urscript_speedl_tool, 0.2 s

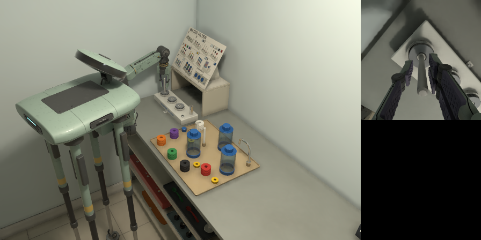R -112 1116 2043, 1 100 1, 97 -1 -25, 28. Base. Camera 1243, 0 57 82, 100 0 0

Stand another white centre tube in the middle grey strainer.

speedl(in_tool([0.001, -0.001, -0.120, 0.00, 0.00, 0.00]), a=5)
rq_move(196)
set_base([0.000, 0.000, 0.00])
